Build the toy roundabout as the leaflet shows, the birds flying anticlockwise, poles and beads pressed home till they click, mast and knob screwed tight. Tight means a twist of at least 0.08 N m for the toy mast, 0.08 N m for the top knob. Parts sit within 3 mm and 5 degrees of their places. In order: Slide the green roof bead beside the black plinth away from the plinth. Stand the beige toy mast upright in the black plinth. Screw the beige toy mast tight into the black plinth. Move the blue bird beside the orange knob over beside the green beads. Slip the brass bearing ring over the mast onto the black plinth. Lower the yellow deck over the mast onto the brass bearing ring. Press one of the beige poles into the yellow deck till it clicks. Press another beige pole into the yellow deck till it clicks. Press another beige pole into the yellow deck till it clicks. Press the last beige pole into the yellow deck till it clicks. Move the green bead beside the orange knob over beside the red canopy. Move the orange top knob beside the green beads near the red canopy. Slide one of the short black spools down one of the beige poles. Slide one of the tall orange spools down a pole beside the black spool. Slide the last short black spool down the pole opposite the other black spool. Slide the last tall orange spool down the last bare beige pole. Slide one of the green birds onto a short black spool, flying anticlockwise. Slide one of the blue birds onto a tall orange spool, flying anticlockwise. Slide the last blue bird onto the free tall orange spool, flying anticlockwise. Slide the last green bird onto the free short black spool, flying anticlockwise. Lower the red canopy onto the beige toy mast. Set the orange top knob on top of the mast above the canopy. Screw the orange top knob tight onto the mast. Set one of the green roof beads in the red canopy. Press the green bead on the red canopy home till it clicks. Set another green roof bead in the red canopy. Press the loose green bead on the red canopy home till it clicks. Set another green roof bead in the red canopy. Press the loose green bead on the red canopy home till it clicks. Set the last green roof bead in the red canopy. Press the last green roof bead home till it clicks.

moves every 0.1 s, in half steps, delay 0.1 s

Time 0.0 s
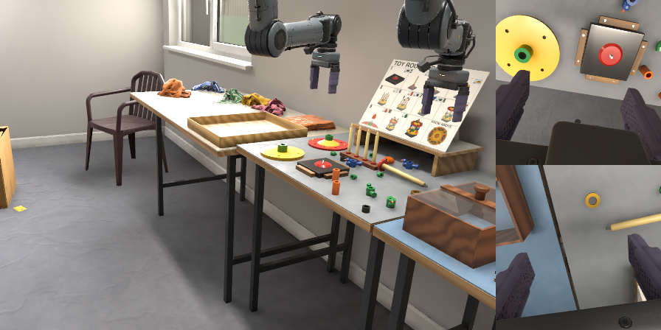C519 R641561555500600500453500588094e591498480 L570558634500600500547500412094e516512563

hold
B500502502
B500506509
B500511518
B500517526
B500522534
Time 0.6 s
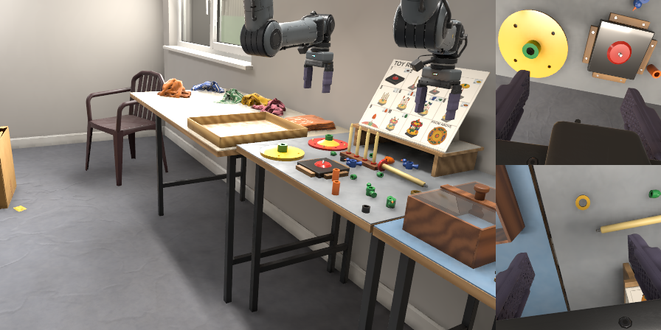C519 R636561564500600500449500586094e589498487 L561558640500600500551500414094e510512566

B500527542
B501532550
B500537557
B500541562
B499544567
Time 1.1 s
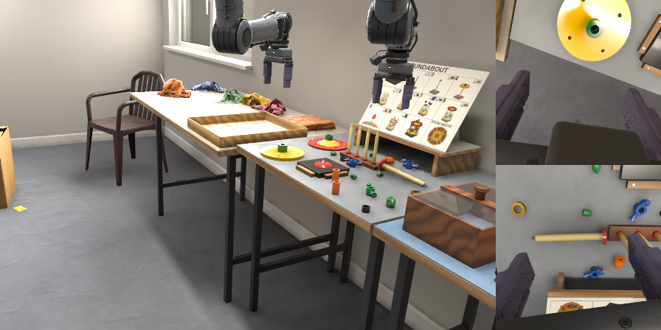C519 R613561596500600500435500576094e582498508 L527558658500600500565500424094e492512575

B499547572
B499549576
B499550578
B499551580
B499552581
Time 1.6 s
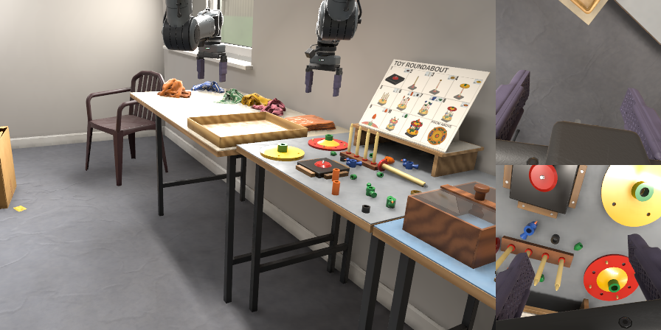C519 R559561642500600500414500552094e554498552 L457558675500600500586500448094e447512585

B499553581
B499552579
B499550577
B499548575
B499546571
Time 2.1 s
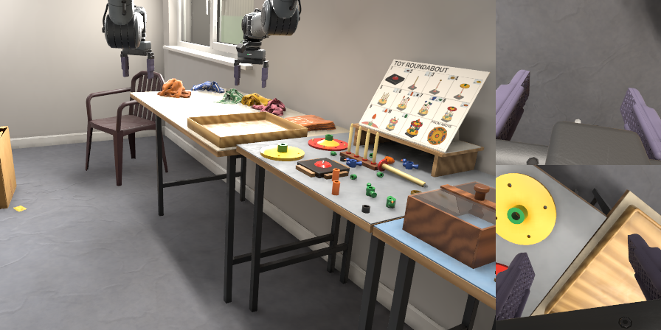C519 R495561669500600500403500524094e518498581 L389558669500600500597500476094e406512580

B499543566
B499539560
B500534554
B501530547
B501526539
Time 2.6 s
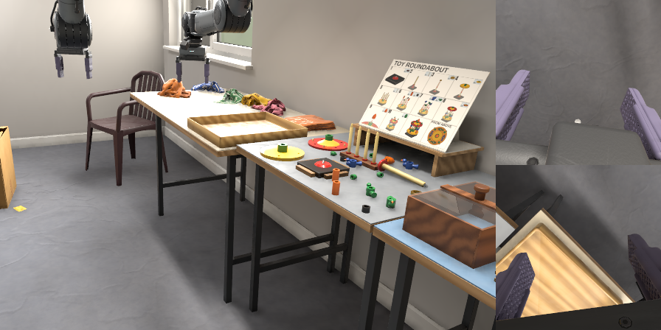C519 R449561675500600500400500503094e492498593 L344558653500600500600500497094e382512571

B500521532
B500515524
B500509515
hold
hold
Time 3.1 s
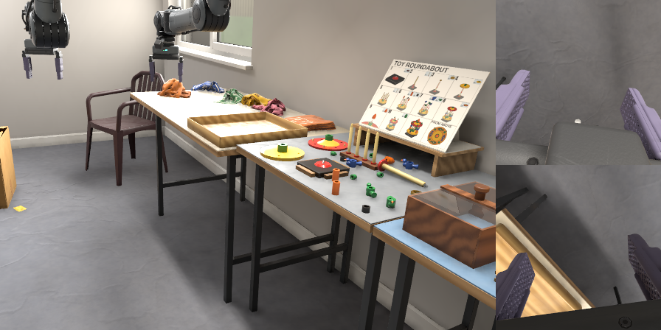C519 R427561674500600500400500494094e475498598 L325558643500600500600500506094e368512564

hold
hold
hold
R500500500
R501500502
R500502504503500501500
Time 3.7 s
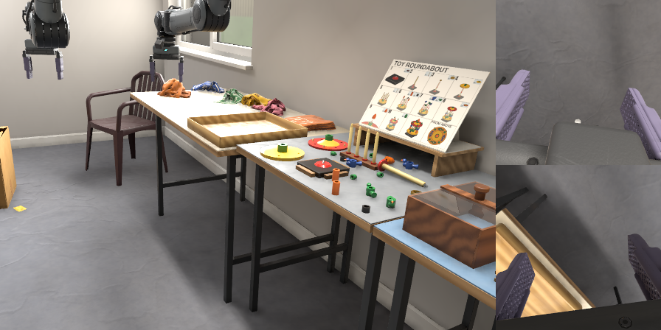C519 R428561675500600500400500494094e475498598 L326558643500600500600500506094e368512564

R499504507505500504500
R500506509506500506500
R502508512507498505500
R501508515508498507500
R501508520512500510500
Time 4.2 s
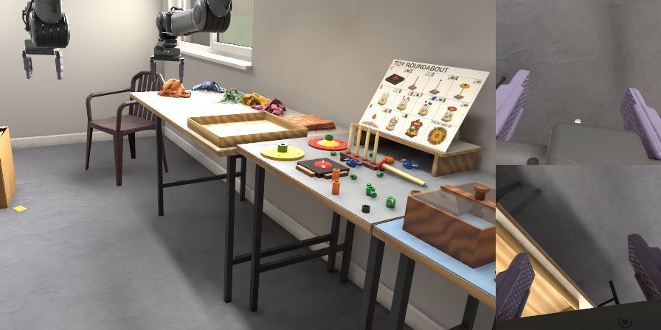C519 R428562677496600505400496493094e476499596 L326558643500600500600500506094e368512564

R502508521515500510500
R504510525515498510500
R506510528517498511500
R509508534520500512500
R513506534521500514500e508512482
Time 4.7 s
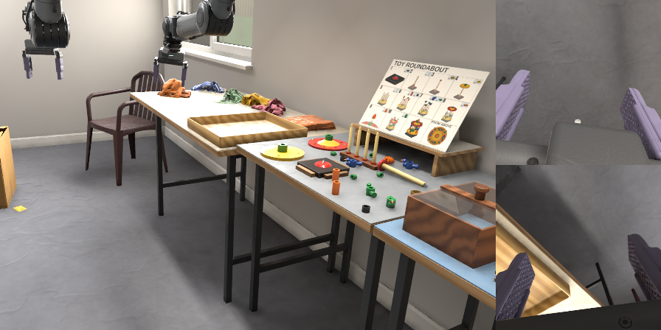C519 R429565684486597519401487491094e480502594 L326558643500600500600500506094e368512564

R514504535524500512500e508514477
R518502538527500513500e511514478 L500500500
R526500540529500512500e516514478
R532496542532502510500e517514477
R536494542534502509500e518514474
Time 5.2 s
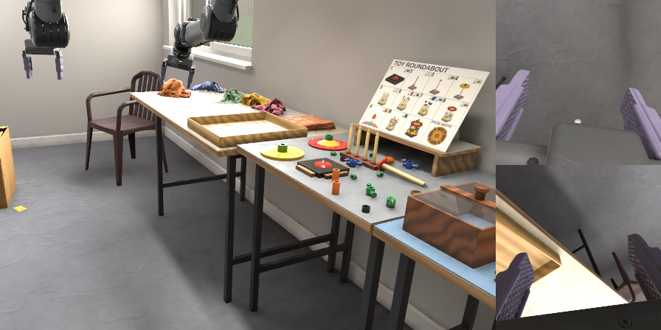C519 R435565695475587542403478487094e483506588 L326558643500600500600500506094e368512564

R542488541536502508500e517514473
R549482542538504507500e516516471
R557480538540506506500e517514468
R564476531542508502500e516514466
R573472527544510501500e514512463
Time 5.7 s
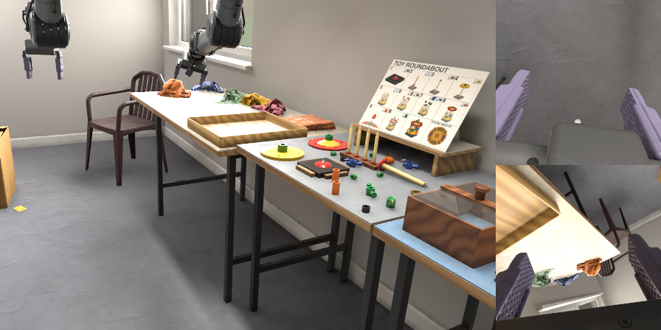C519 R446562705471568567404477482094e487509582 L326558643500600500600500506094e368512564

R578466519544512501500e514512463
R586462513545514499500e512512459
R594460502546516493500e510512459
R602458491547518491500e508510455
R609454478549520490500e508508455
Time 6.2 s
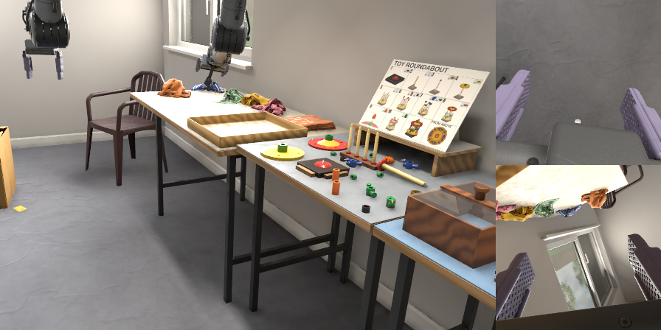C519 R471551709483530594402487487094e491512569 L326558643500600500600500506094e368512564

R617450465547524486500e507506453
R627446453548528483500e506504452
R638442440549532481500e505504454
R656436423549540476500e504502457
R677426407548550472500e501500463
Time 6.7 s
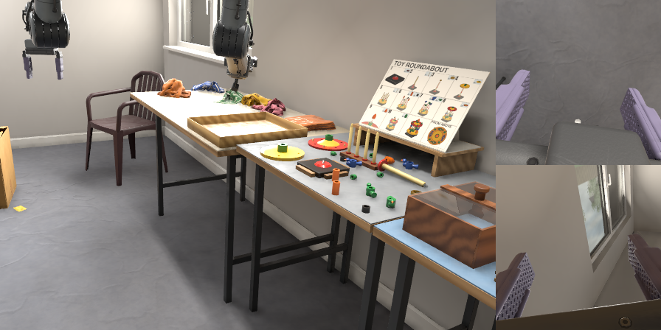C519 R507536697510486599401504510094e493514556 L326558643500600500600500506094e368512564

R704412386548564467500
R736390356549584460500
R740376333547598457500
R711372330540604460500e495498550
R670378339531608470500e495496575
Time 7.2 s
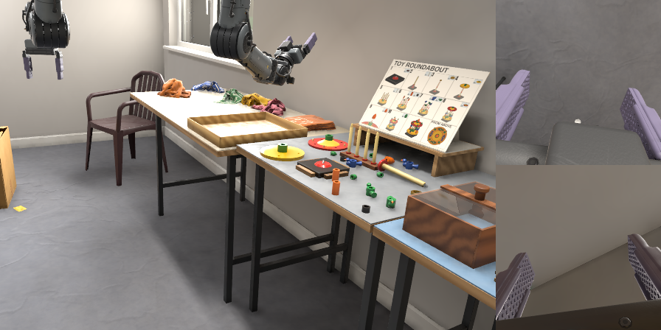C519 R566508660554437556439516577094e493514557 L326558643500600500600500506094e368512564

R632388348526608481500e491490598
R595404363524602494500e490482612
R565420379522594507500
R544436395522586516500
R529450405525576521500
